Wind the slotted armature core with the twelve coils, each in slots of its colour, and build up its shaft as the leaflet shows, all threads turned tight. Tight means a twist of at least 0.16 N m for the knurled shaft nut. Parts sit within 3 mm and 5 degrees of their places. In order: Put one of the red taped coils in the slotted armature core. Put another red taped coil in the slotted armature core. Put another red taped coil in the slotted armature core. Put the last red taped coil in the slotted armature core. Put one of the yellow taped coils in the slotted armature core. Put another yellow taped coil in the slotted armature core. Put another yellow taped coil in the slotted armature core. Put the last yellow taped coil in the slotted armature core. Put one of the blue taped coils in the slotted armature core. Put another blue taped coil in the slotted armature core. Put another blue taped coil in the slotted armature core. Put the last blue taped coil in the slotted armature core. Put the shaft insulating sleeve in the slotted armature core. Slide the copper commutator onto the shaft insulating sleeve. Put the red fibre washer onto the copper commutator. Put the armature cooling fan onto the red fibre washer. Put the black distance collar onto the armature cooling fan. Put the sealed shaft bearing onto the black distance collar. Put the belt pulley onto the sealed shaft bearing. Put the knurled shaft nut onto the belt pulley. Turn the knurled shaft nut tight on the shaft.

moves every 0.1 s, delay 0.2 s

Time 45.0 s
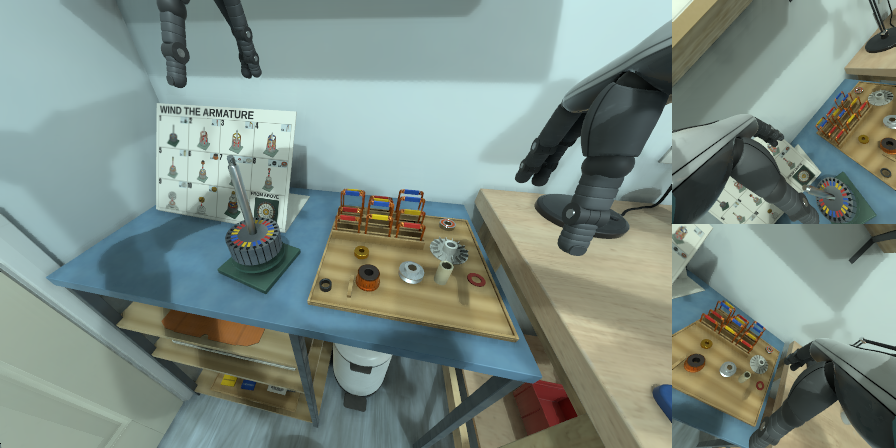C538 R550528297500600500536500593096t515488623i521606624m504606625e604497239 L465506332500600500465500406096t515512623i521394624m504394625e402503296 E521538

hold
R500497499e500502503 L500497499e502501504
R499490498e500502507 L499490498e505500508
R499482498501500500500e499499509 L499482498501500500500e508495510
R499476498e497494508 L499476498e510490509
R500472499e495491507 L500472498e513486508
R500475500e495490505 L500475500e511485505
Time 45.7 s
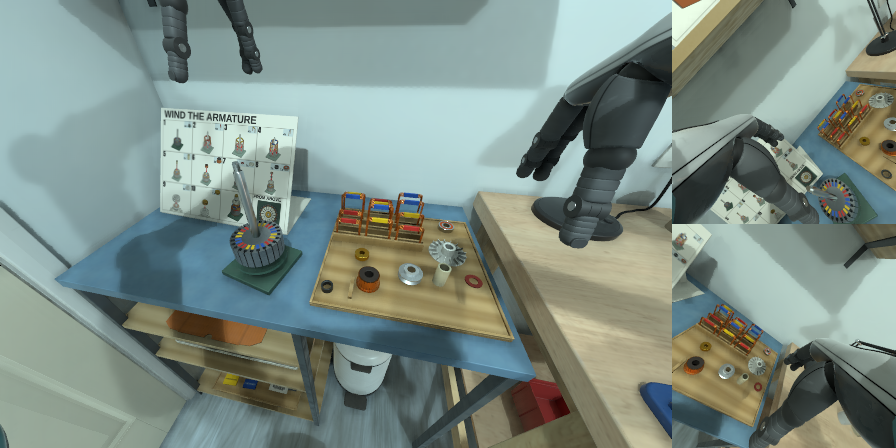C538 R550527298500600501536499593096t515488623i521606624m504606625e605502244 L466504333500600501465501407096t515512623i521394624m504394625e404507301 E521538

R500479501e495489503 L500478501e508485502
R500481501e496489502 L500481501e506485501
R500480501e496489502 L500480501e505483499
R500481501e496490502 L501481501e503483498
R501483501e496492504 L501483501e503483498
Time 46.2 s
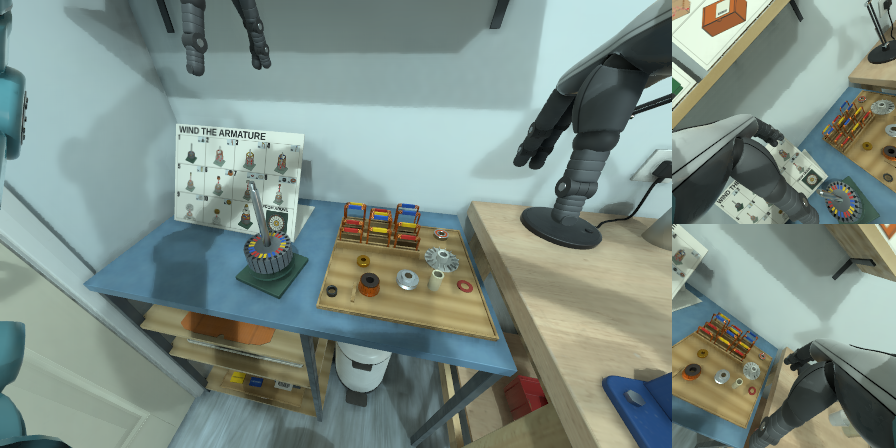C538 R552526304500600501536499593096t515488623i521606624m504606625e605508252 L468504339500600501465501407096t515512623i521394624m504394625e412510309 E521538

R501486502e496495504 L501487502499500500500e499484497
R500493502499500500500e497503507 L501493502
R500500501e498506506 L500499502
hold
hold
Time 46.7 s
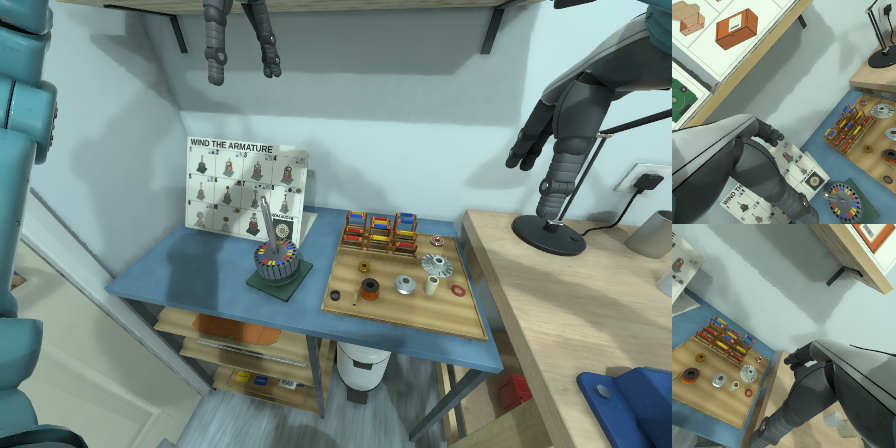C538 R554529308500600500535500594096t515488623i521606624m504606625e604515258 L470507344500600500464500407096t515512623i521394624m504394625e414512312 E521538

R500498499
hold
B500502506
B500508520
B500515536
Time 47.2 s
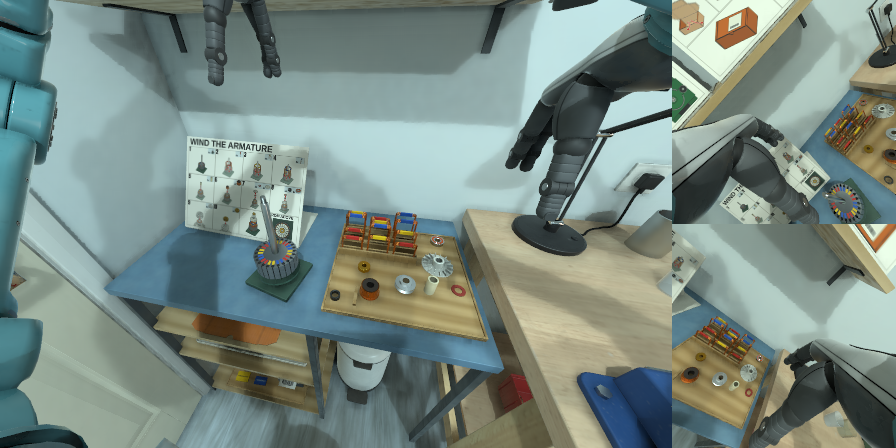C538 R554529308500600500536500593096t515488623i521606624m504606625e604515258 L470506344500600500465500407096t515512623i521394624m504394625e414512312 E521538

B499521550
B498524560
B498526565
B499525564
B499523557
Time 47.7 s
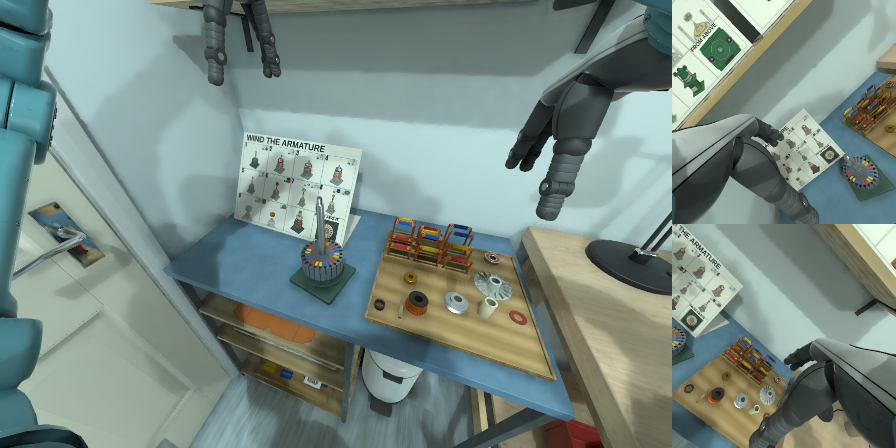C538 R554529308500600500536500593096t515488623i521606624m504606625e607515255 L470507344500600500465500406096t515512623i521394624m504394625e418512313 E521538

B499518546
B499512531
B500505515
hold
hold
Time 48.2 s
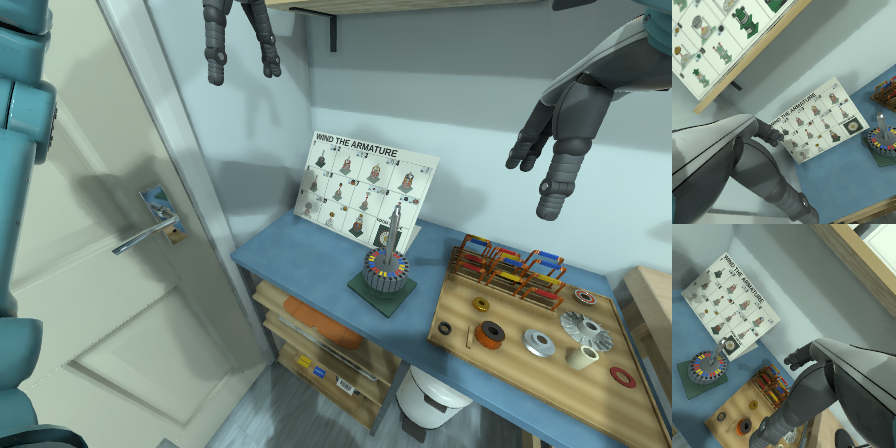C538 R554529308500600500536500593096t515488623i521606624m504606625e605515258 L470507344500600500464500407096t515512623i521394624m504394625e415512312 E521538

hold
hold
hold
hold
E499500
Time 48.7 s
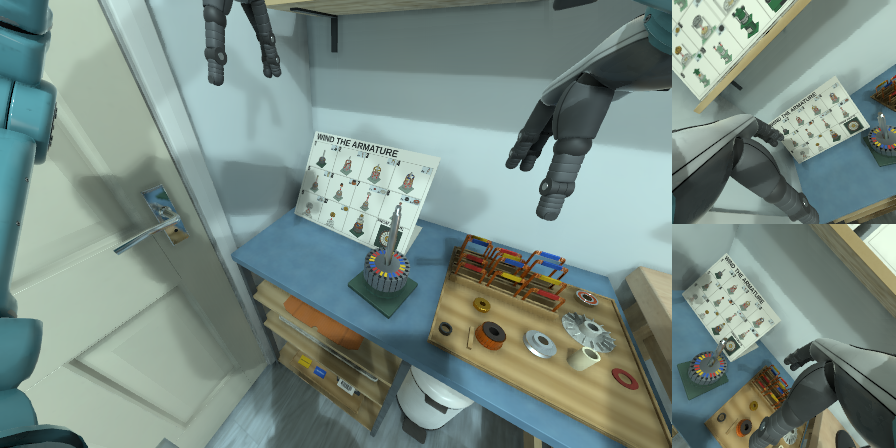C538 R554529308500600500536500593096t515488623i521606624m504606625e604515258 L470506344500600500464500407096t515512623i521394624m504394625e414512311 E521538

E486502
E459505
E426509
E402512
E396512
E411510
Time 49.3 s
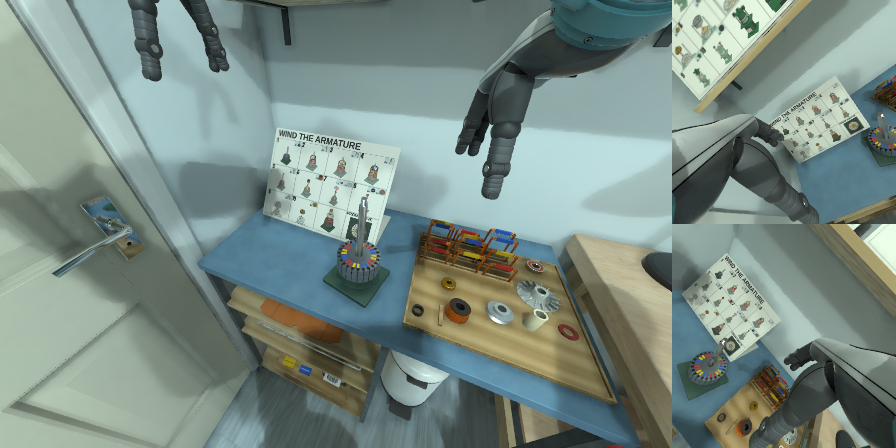C540 R538529318500600500516500599096t515488623i521606624m504606625e596515279 L448506336500600500484500401096t515512623i521394624m504394625e399511293 E510539

E442507
hold
hold
hold
hold
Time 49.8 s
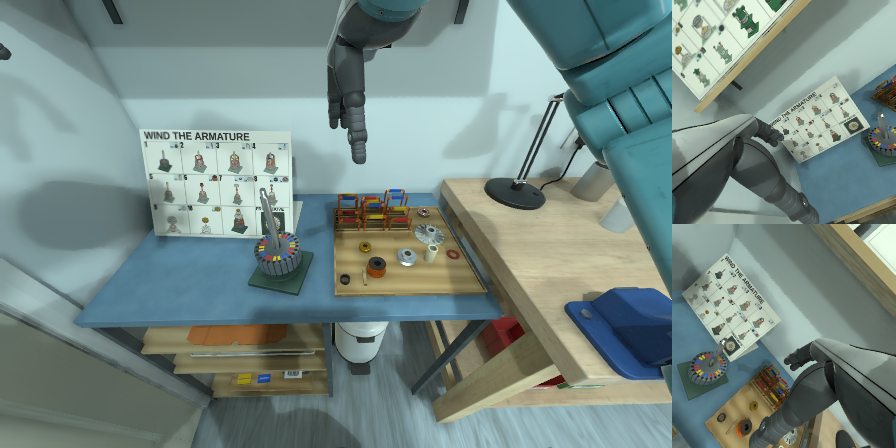C542 R503528325500600500479500598096t515488623i521606624m504606625e572514311 L413505309500600500521500402096t515512623i521394624m504394625e383510252 E488542

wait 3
Ri499500500m500495500
Ri497500500m500471496
Ri495500500m501446477
Ri495500500m502446460
Rm502467455
Rm501488470
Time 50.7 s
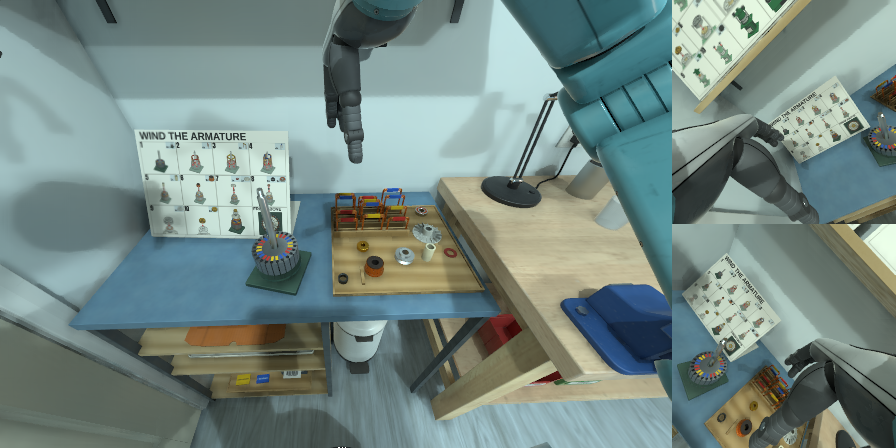C542 R502528325500600500478500598088t515488623i518605624m504577620e571514311 L413505309500600500522500402096t515512623i521394624m504394625e383510251 E488542

Rm500499488
Rm500499496
Rm500500498
hold
hold
hold
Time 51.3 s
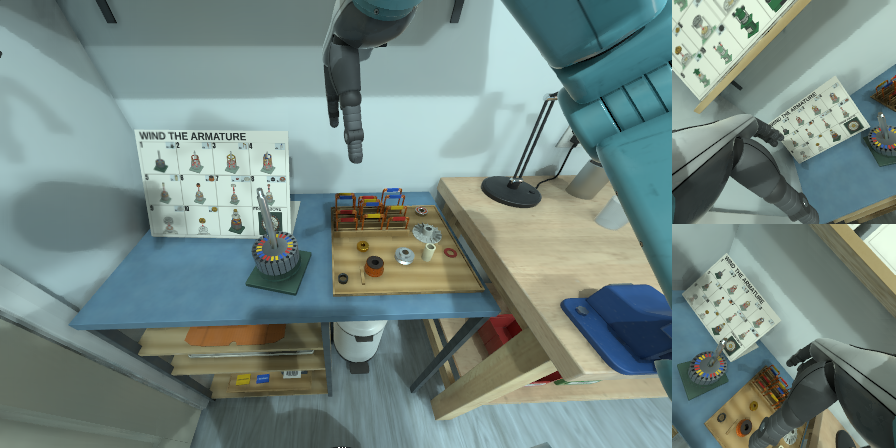C542 R502528325500600500478500598072t515488623i515605624m506544574e571514311 L413505309500600500522500402096t515512623i521394624m504394625e383510251 E488542

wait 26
R501499502t500501500i500495501 L499503503500501500500
R502499505t500506502i500488502e506495497 L498507506500503500500e496504496
R505504514499502502500t500511501i500484501e514494495 L497513510501505499500e493505492
R509511522498503503500t500515501i500486500e521496494 L496516514501507499500e492507491
R513521533497503504500t500512500i500488500e526503494 L495522519501510498500e491510493
R516530541497504505500t500510500i500488500e525513498 L493527523501512498500
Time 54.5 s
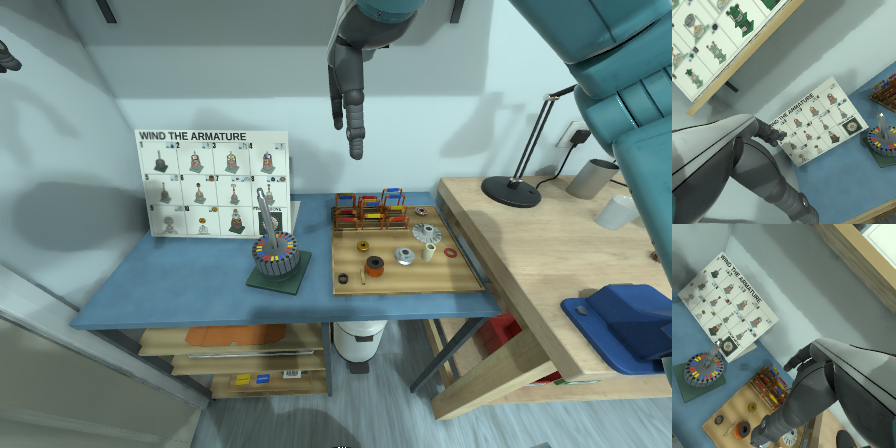C542 R504529329499600499480501598057t515496625i515591625m506544574e574513310 L412509312501600500516500401096t515512623i521394624m504394625e382511250 E488542

R518537546497505506500t500511500i500487500 L491533527501514498500
R519540548497505506500t500512500i500488500 L491535530502515497500
R520541549497505506500t500510500i500488500 L491536531502516497500
R519541548498506507500t500509500i500489500 L491536530502516497500
R519541548498506507500t500509500i500489500 L491537530501516497500
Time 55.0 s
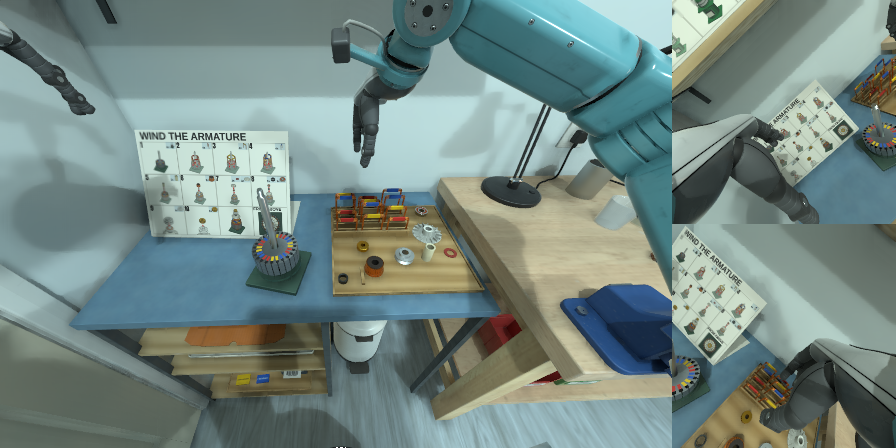C542 R512546352489599493487506599030t515513625i515573625m506544574e586521310 L408525325505600502492502400096t515512623i521394624m504394625e378520249 E488542

R519540549498506506500t500510500i500495500 L491537531501516497500
R519541549498506506500t500511500i500496500 L491537531501516497500
R518541548498506507500t500502499i500496499 L491536530501515497500
R518541546498505507500t501511497i502486496m500500498 L491534528501514498500
R517539544498505506500t500504500i500499500m500500501 L492530526501513498500
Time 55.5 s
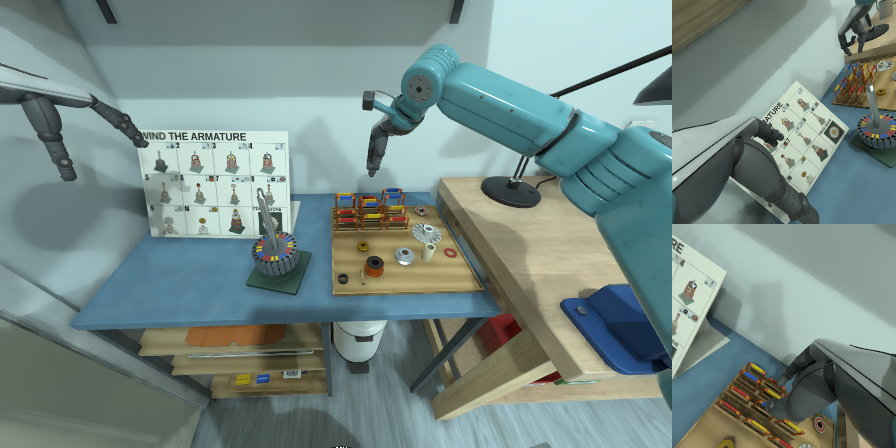C542 R522568378477597489497510599011t515527625i516562626m506544574e588535311 L403545342511599501463505407096t515512623i521394624m504394625e380531257 E488542

R514535536499505505500t500503501i500503501m500500501 L494525521500511498500
R510530527500504504500t499500501i499507502m500500501 L495520517500508499500
R505521517 L496514512500506500500
R501512508501501501500 L498509508500504500500
R500506503
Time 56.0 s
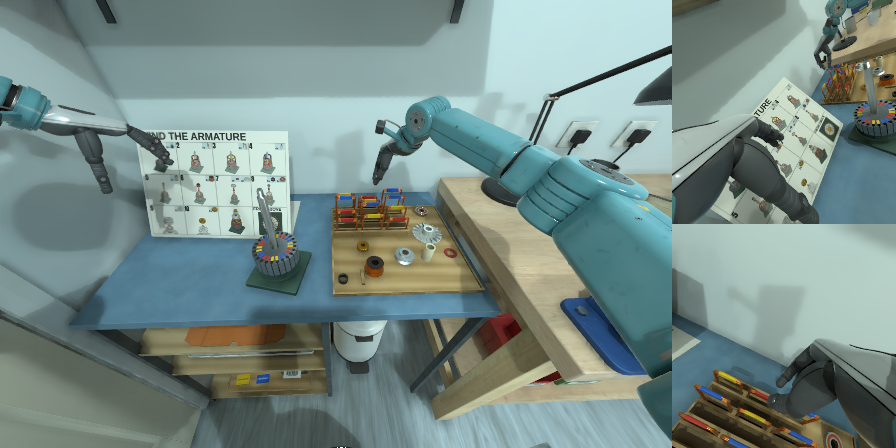C542 R529586396467594488504514599005t515532624i516560625m506544575e580545314 L400558353515599498445507416096t515512623i521394624m504394625e389535269 E488542

hold
R500501500
hold
hold
hold
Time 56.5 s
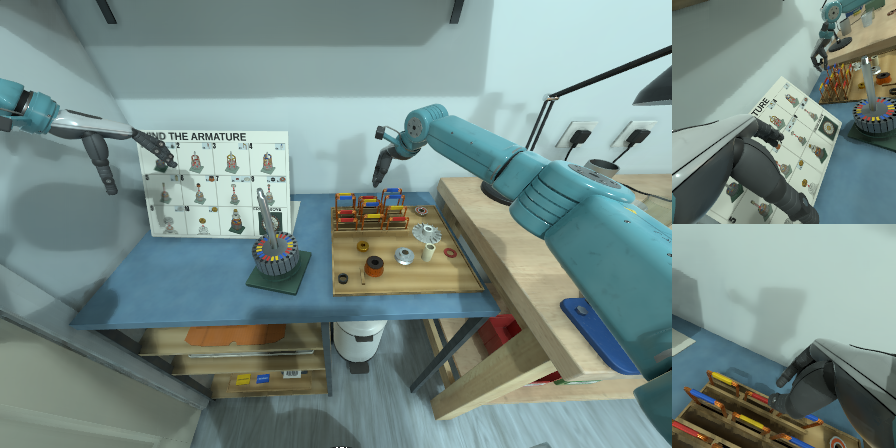C542 R529589398467594489504513599005t515532624i516560625m506544574e579547315 L399560354515599498443507418096t515512623i521394624m504394625e393535272 E488542

R500502500
R499506500
R499511501
R500514501
R500516500
R500517500499500500500
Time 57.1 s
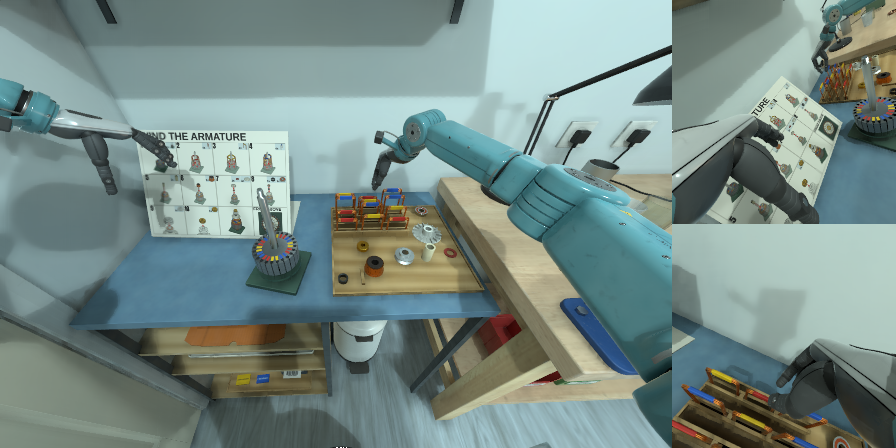C542 R529592398467594489504513599005t515532624i516560625m506544574e578548315 L399560354515599498443507418096t515512623i521394624m504394625e393535272 E488542

R500517500
R500515501t500503500i500498500
R500512500t500505500i500496500
R500508500i500496500
Rt500504500i500495500
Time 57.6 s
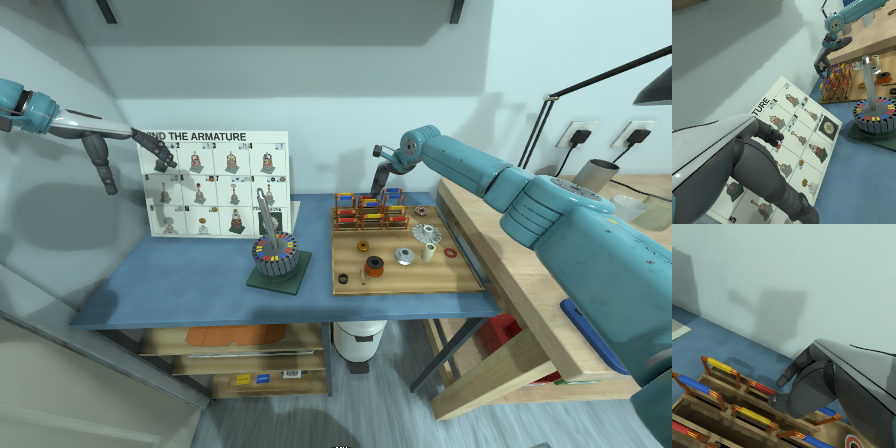C542 R529601398467593488504514599003t515533624i516559625m506544574e577552314 L399560354515599498444506418096t515512623i521394624m504394625e393535272 E488542

R500501500t500504500i501495500
R500501500t500504500i501495500
Rt500501499i500498499
R500498500t501505498i501494498m500500498 L500501500
R500493500t501509496i501491496m500500497
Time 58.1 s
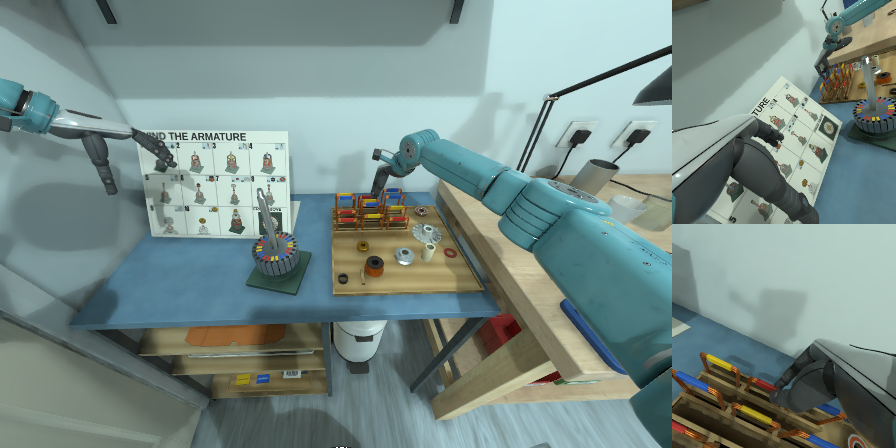C542 R529602398467594488504514599000t515538625i516554626m506544574e577553314 L399560354515599498444507418096t515512623i521394624m504394625e393535272 E488542

R500485500t501511496i502491496m500500497
R500478500i502490496m500500497e503487501
R500470500t501510497m500500497e502483502
R500464500m500500497e501481502
R500460500m500500497
